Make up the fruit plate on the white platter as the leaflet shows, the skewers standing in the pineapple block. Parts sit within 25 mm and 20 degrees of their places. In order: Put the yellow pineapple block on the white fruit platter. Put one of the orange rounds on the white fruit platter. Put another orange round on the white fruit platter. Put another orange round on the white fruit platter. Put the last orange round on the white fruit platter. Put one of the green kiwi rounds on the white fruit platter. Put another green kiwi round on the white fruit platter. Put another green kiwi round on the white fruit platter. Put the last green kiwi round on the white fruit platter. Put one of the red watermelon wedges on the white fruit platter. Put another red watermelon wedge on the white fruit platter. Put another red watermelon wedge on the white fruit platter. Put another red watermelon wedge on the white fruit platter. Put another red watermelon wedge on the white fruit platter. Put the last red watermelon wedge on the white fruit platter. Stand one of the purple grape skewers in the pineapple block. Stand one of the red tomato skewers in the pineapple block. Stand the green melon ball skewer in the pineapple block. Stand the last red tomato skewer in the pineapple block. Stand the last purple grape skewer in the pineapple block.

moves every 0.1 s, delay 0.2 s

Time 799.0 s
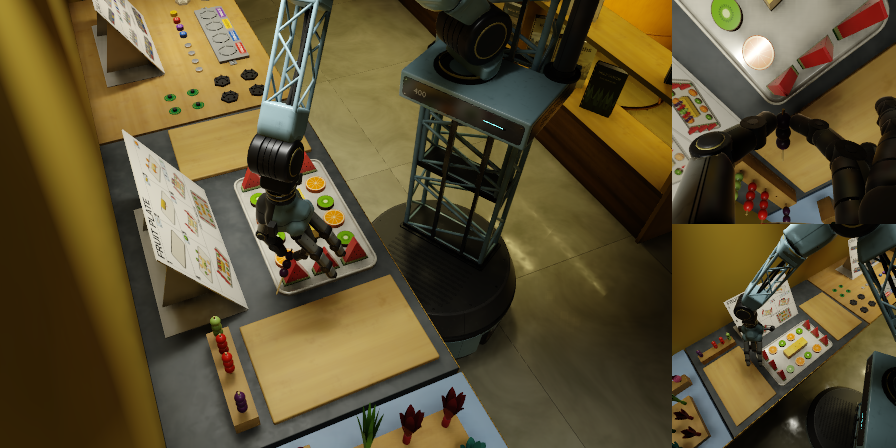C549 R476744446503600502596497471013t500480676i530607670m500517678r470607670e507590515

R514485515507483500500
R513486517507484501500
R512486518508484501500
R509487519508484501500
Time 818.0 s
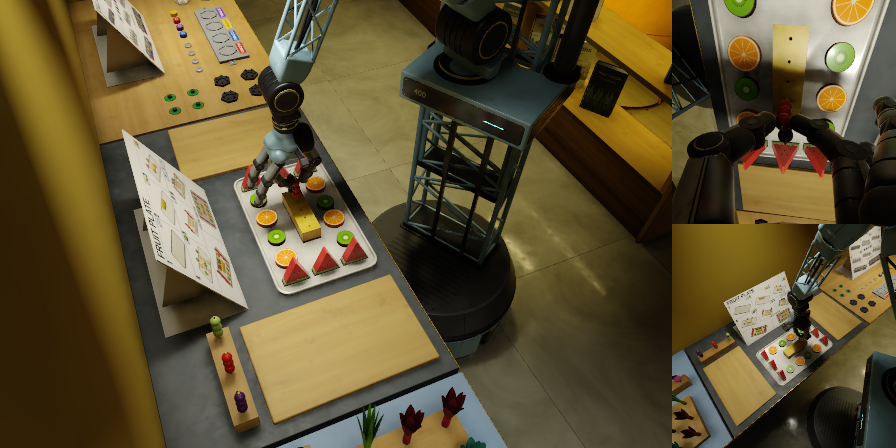C549 R475749506505600505408507461015t500479676i530605671m500517678r470605671e522577519

hold
Rt500505498m500495499
hold
Rt500503499m500496499
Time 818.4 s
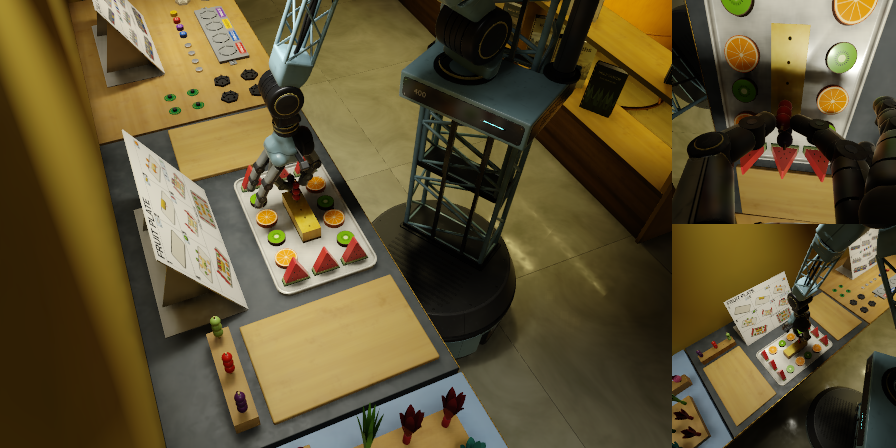C549 R475751506505600505408507461015t500479676i530605671m500517678r470605671e520578519

Rt500501500m500498500
Rt500499500m500500499
R500500500t500499500
Rt500499500m500501500
R500498500t500498500m500501500
R500495500t500496500m500503500
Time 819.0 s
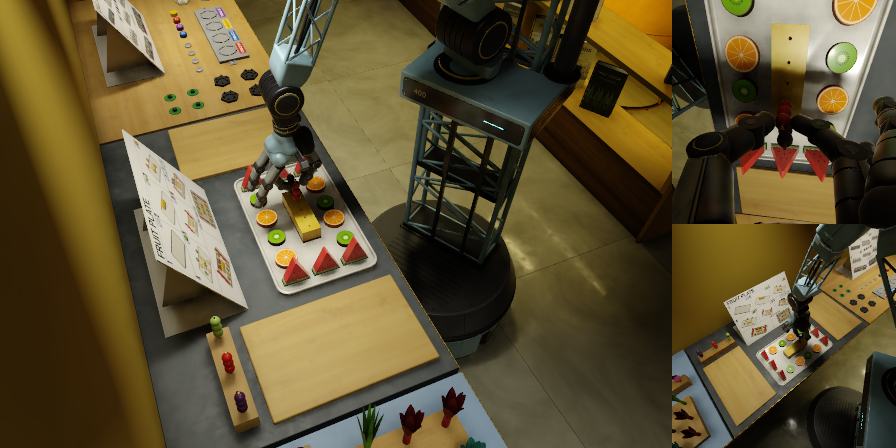C549 R475751506505600505408507461017t500478676i530605671m500518678r470605671e521578519

R500485500t500493500i500506496m500508500r500506496
R500476496i500512492m500508500r500512492
R498474478500499500500t500496500i500514490r500514491
R494478458500498500500i500512491r500511492
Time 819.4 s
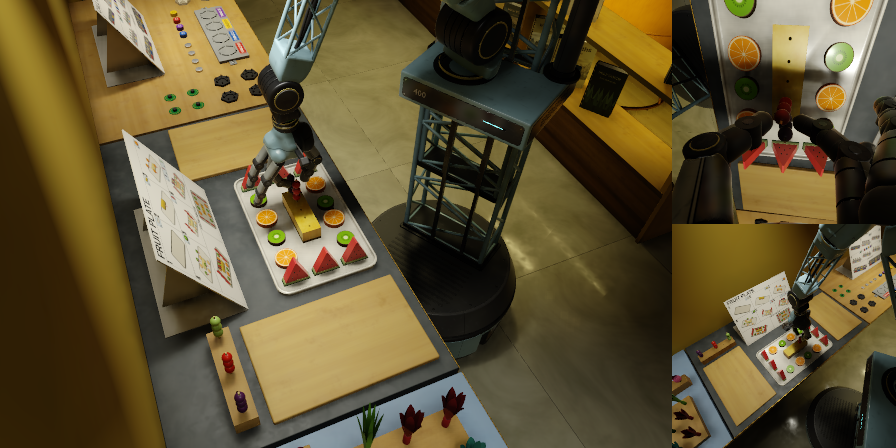C549 R475746505505600505408507461026t500473676i530608669m500523678r470608669e523576520

R492484445500496500500i500509493r500508493
R492489441499495501500r500504496
R492492440499495501500r500505496
R492494440499494501500i500501499
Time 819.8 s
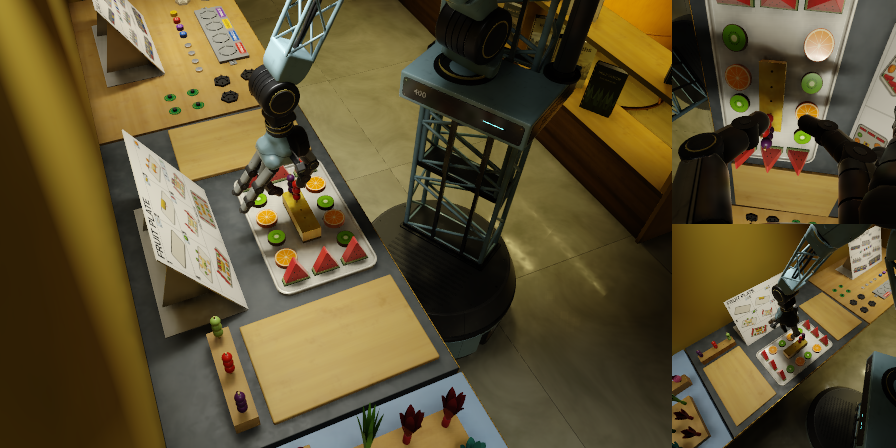C549 R473737487504600505410506457033t500471676i530623659m500527678r470618662e529574516

R492494439499494501500
R492494440498494501500r500504496
R492494440498494501500
R492495440498494501500
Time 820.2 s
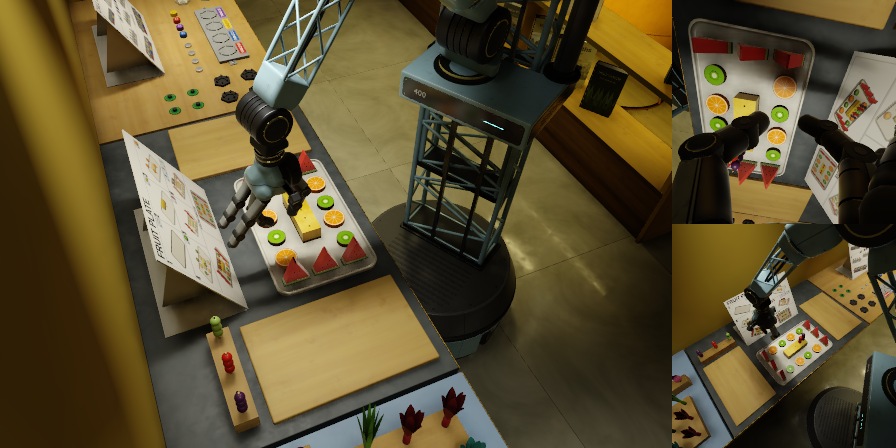C549 R469734460503600504414505450033t500471676i530624657m500527678r470622659e530579506

R490495440498494501500r500504496
R487495441498494501500r500503497
R480495444498494501500
R472497448498494501500
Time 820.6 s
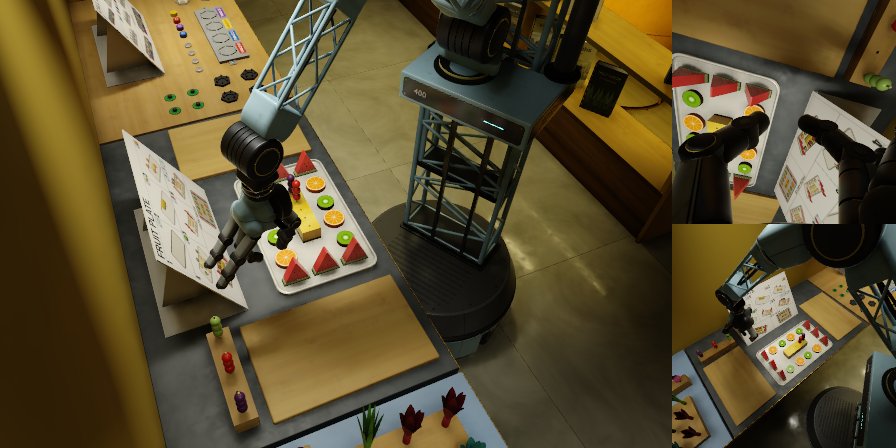C549 R465732434502600503419503442033t500471676i530624657m500527678r470621660e528587495

R461499457498495501500r500503497
R453504466498496501500
R455517477498497501500r500503497
R464530485498497501500r500503497
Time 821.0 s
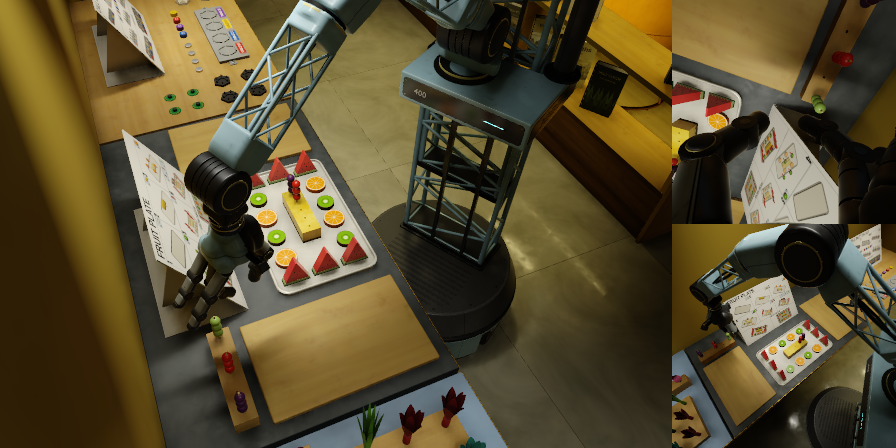C549 R451731413501600502424502435033t500471676i530624657m500527678r470620662e521601485

R479532492r500503497
R491525498r500503497
R498513501r500503497
hold
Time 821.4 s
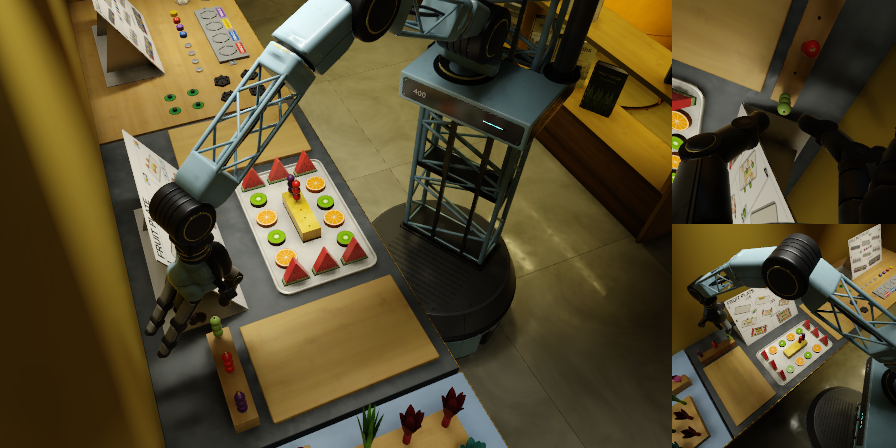C549 R438742407501600501426501433033t500471676i530624657m500527678r470617663e510617479

R500500501500500500500
Rr500506495
Rr500506495
R500502500t500502500m500498500r500509492
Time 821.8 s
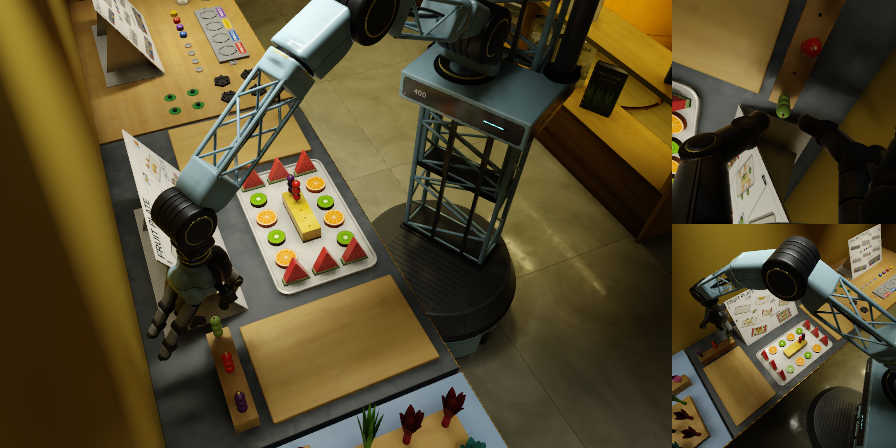C549 R438744407500600500426500433033t500471676i530624657m500527678r470615665e509619479

R500510501t500506500m500495500
R500518501
R500519501t500505500m500495500
R500515501t500505500m500495500
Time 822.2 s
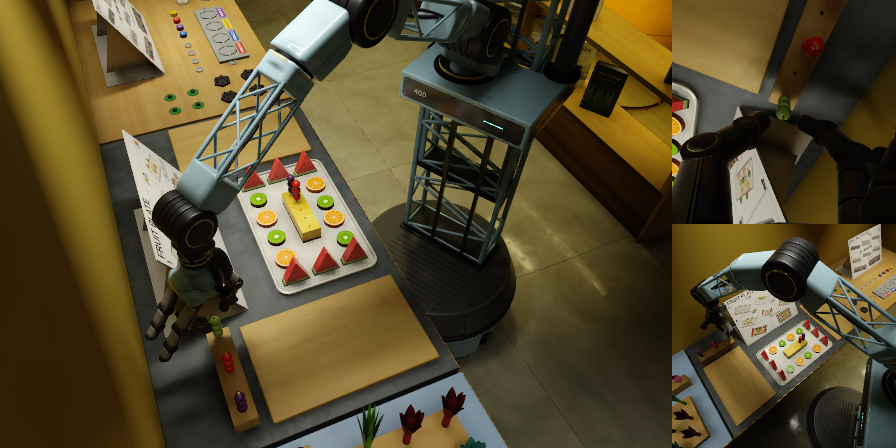C549 R438747407500600500426500433028t500473676i530624657m500524678r470620661e509620478

R500509501t500505500m500495500
Rt500505500m500495500
Rt500501499m500498499
Rt500503498i500497503m500494497r500502498
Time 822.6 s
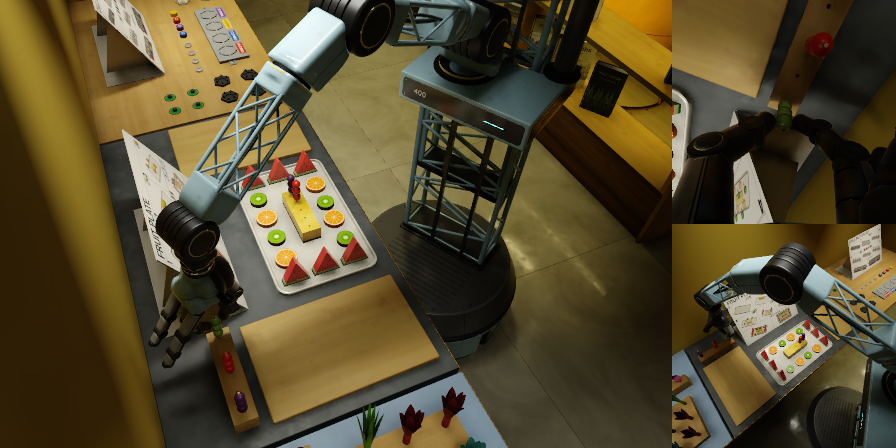C549 R438753408500600500426500433018t500479676i530624657m500520678r470620661e508623477

Ri500493506m500493497r500499501
Rt500505499r500497502
Ri500492506r500497502
R500498500i500492506r500497502
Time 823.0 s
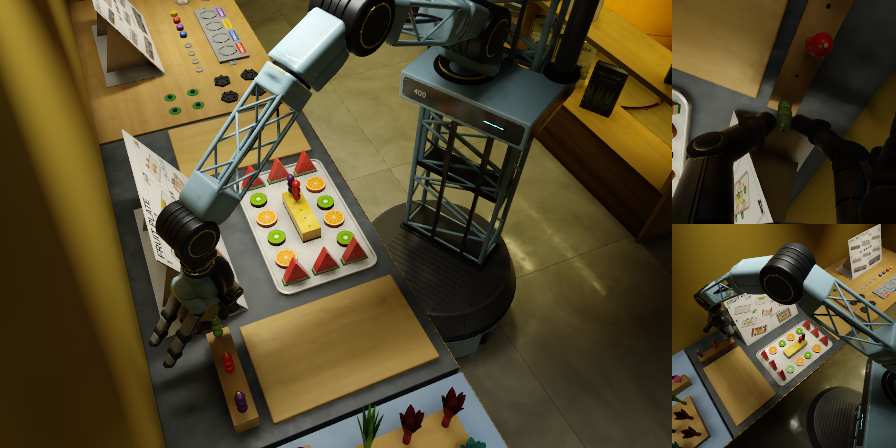C549 R438753408500600500426500433016t500479676i530621661m500519678r470618663e508623477

R500490500i500492506r500494504
R500481500i500492505r500493505
R500474500
R501471500r500494503
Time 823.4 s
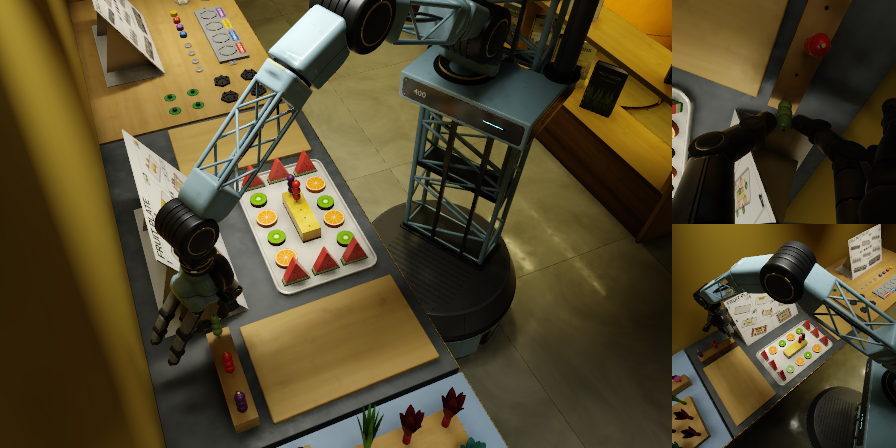C549 R438750407500600500426500433016t500479676i530612667m500519678r470613666e508622478

R505470502i500497501r500497502
R513474506i500498501r500497502
R530482513500501500500
R545490522500502500500
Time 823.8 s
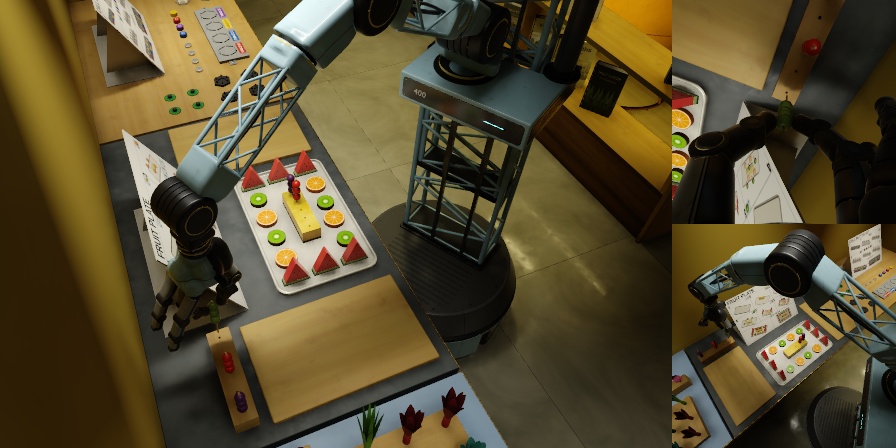C549 R439737408500600500426500433016t500479676i530606670m500519678r470607670e511615480

R548495534500503500500
R541498545501503500500
R529499554501503499500
R520499559501503499500
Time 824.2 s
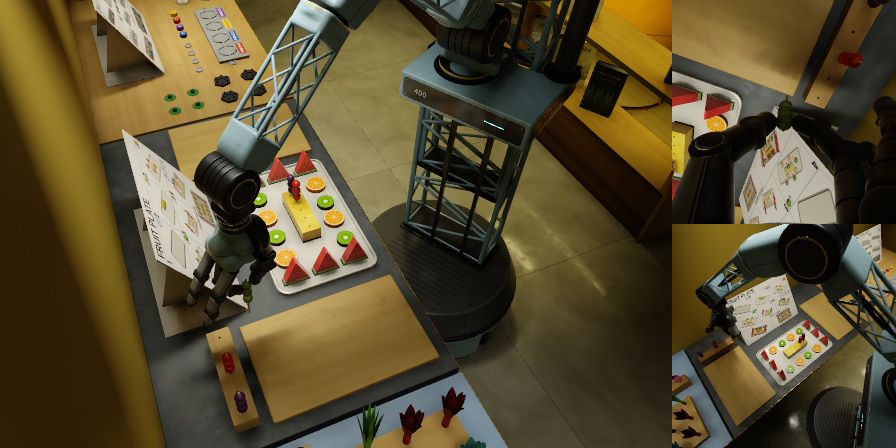C549 R457734419499600499424499435016t500479676i530605671m500519678r470606671e521599486

R512499563501503499500
R507499564501503499500
R505499563501503499500
R505499563500503499500
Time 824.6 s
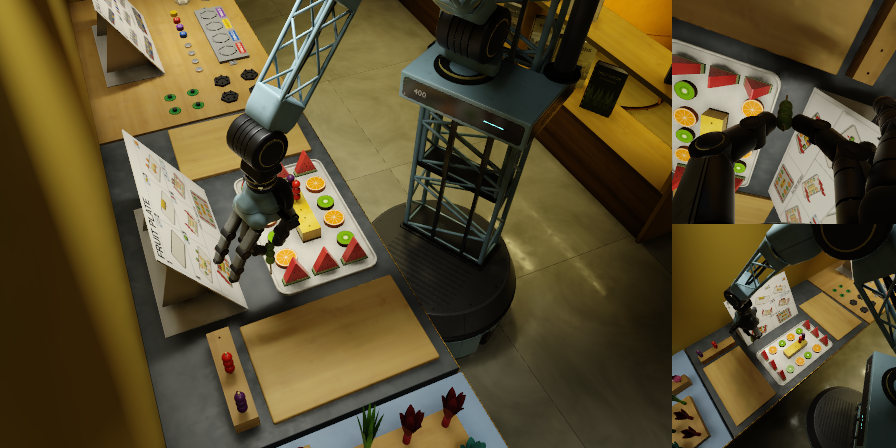C549 R466733445499600500421499439016t500479676i530605671m500519678r470606671e528585499

R505500563500503499500
R505502563501503499500
R505504560501503500500
R505506555501502500500
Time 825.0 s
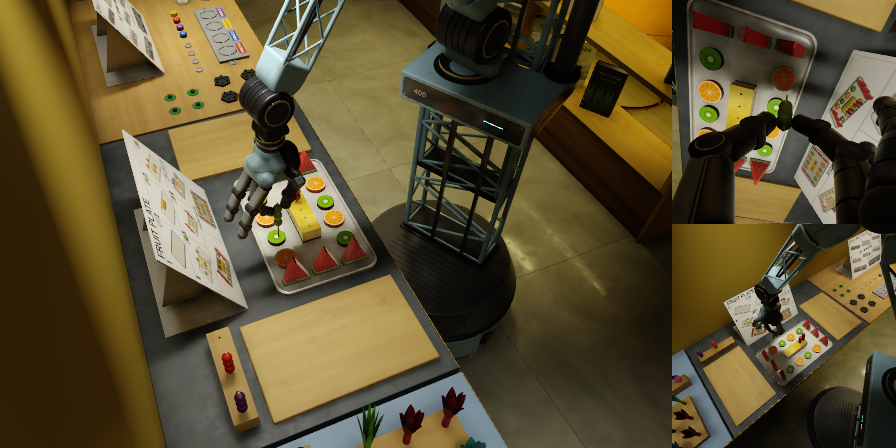C549 R468733473500600499418499442016t500479676i530605671m500519678r470606671e529576513

R504508541
R502510525501501499500
R501507510
R501503503
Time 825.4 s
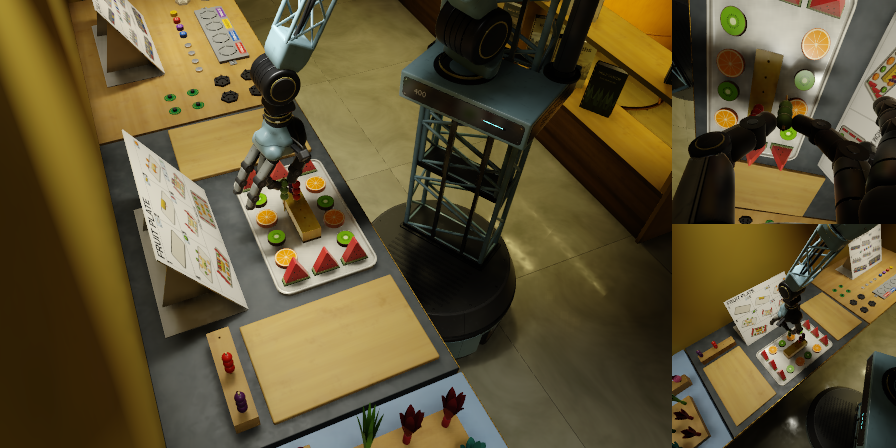C549 R470737494500600499417499444016t500479676i530605671m500519678r470606671e529572523

hold
hold
R509501504502500499500
R518502508503500498500
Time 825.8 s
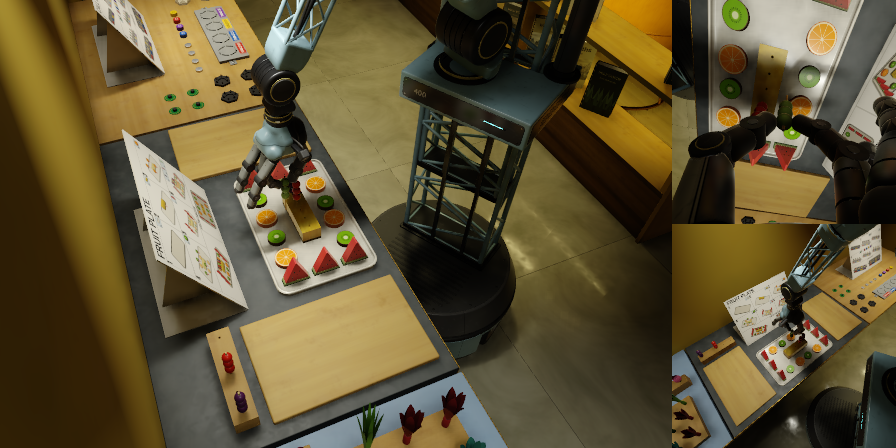C549 R470738495500600500417500445016t500479676i530605671m500519678r470606671e527572524

R519503508503500497500
R515503507
R508503504501500499500
R503501501
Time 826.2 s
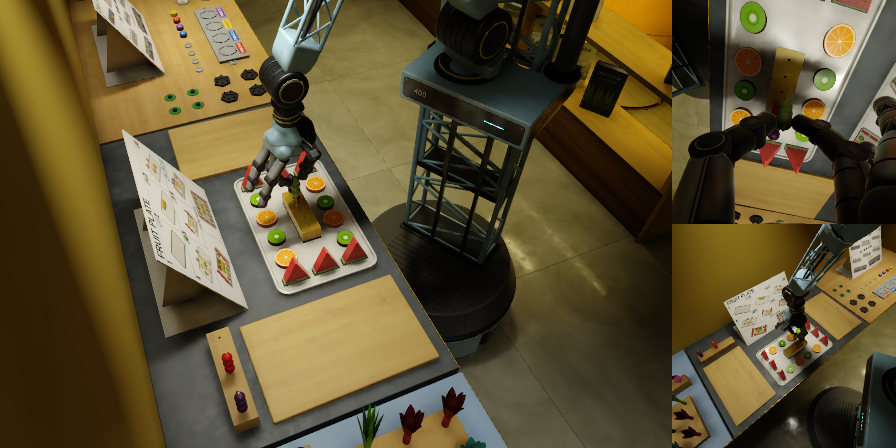C549 R477739498503600503417505445016t500479676i530605671m500519678r470606671e529572523

R501501500
hold
hold
hold
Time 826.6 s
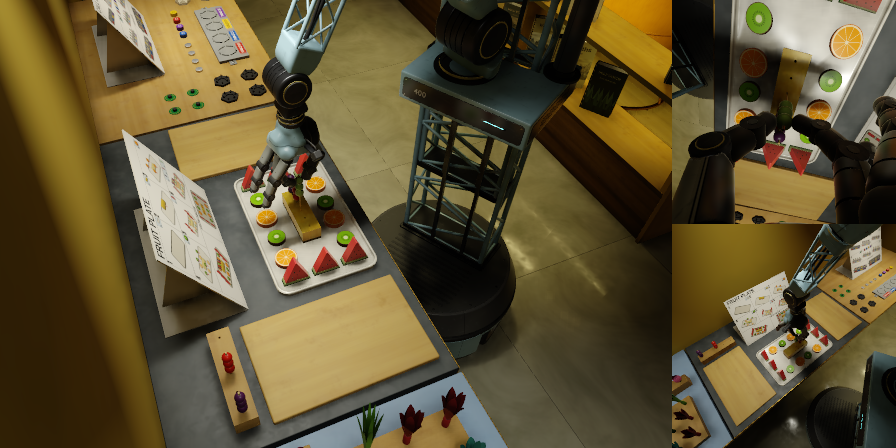C549 R478740499504600504417505445016t500479676i530605671m500519678r470606671e530572523

R500502500
R500505500
R500506500
R500505500
R500505500
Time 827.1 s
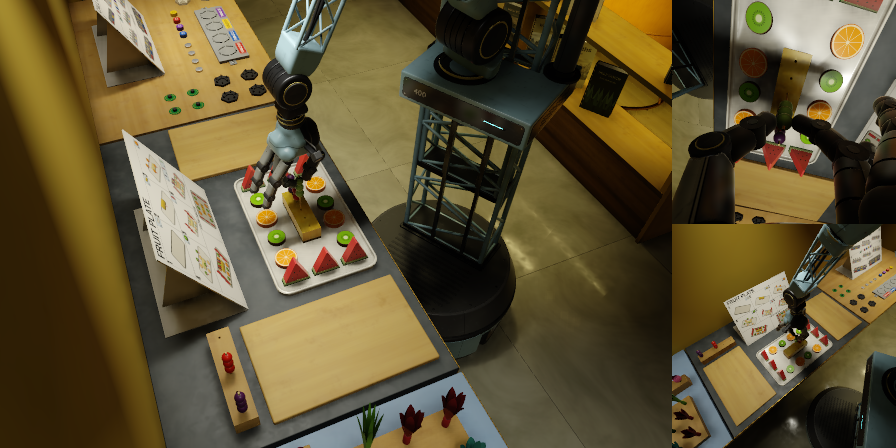C549 R478741499504600504417505445016t500479676i530605671m500519678r470606671e529572522

R500505500
R500504500
R500503501
R500502501
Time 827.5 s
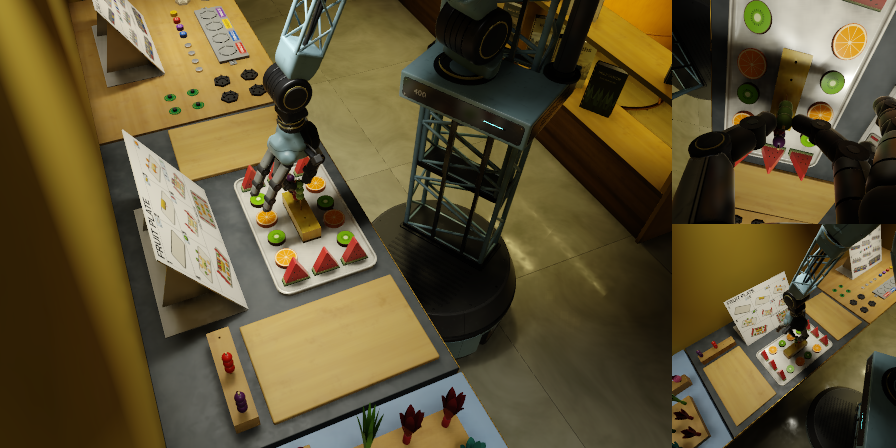C549 R478743499504600504417505445016t500479676i530605671m500519678r470606671e527573521

R500501500
hold
hold
R500504500
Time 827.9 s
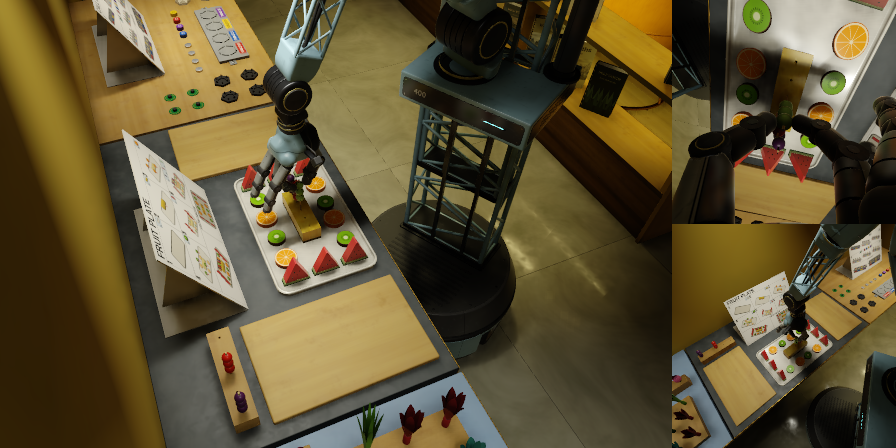C549 R478744499504600504417505445016t500479676i530605671m500519678r470606671e526574521

R500509500
R500512500
R500511500
R500509500
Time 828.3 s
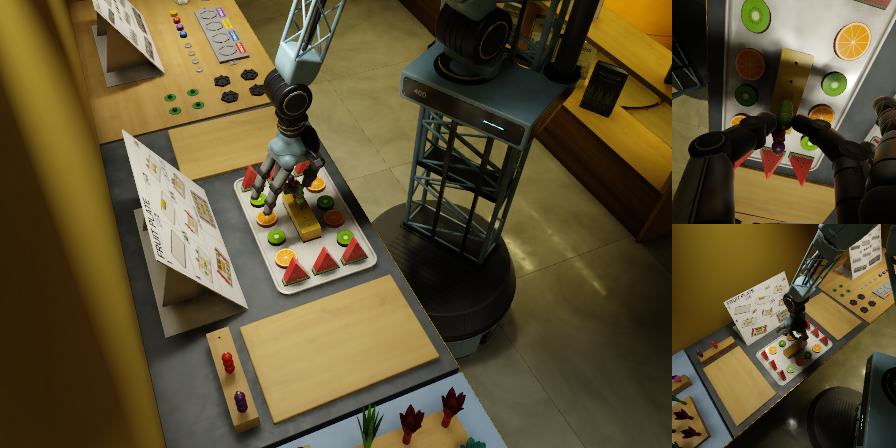C549 R478747499504600504417505445016t500479676i530605671m500519678r470606671e525575520

R500508500
Rt500504498m500495499
hold
hold
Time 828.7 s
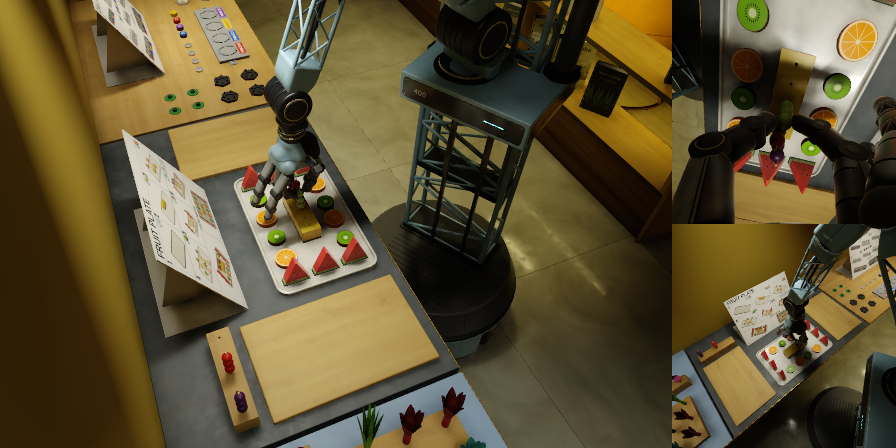C549 R478751499504600504417505445016t500479676i530605671m500519678r470606671e522578518

hold
Rt500503499m500496499
Rt500501500m500499500
R500499500t500499500m500501500
hold
R500498500t500499500m500501500
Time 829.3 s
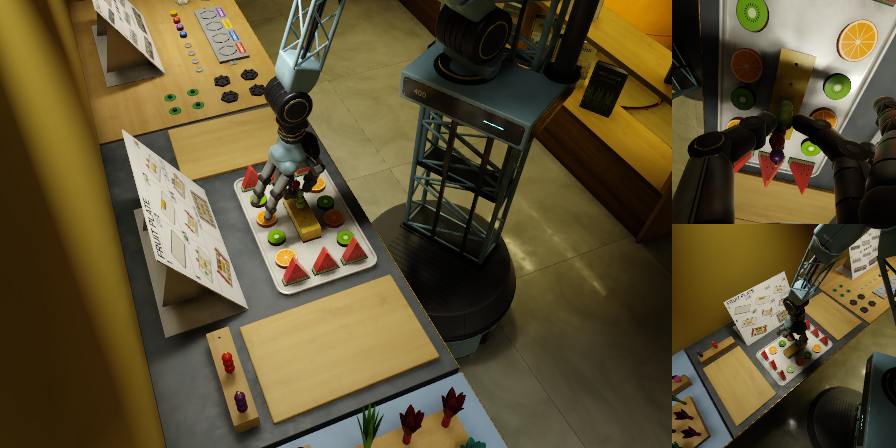C549 R478751499504600504417505445017t500479676i530605671m500520678r470606671e522578518

R500495500t500499500m500501500
R500486500t500497500m500503500
R500477497t500493500i500506496m500506500r500506496
R499476478i500512492r500512491
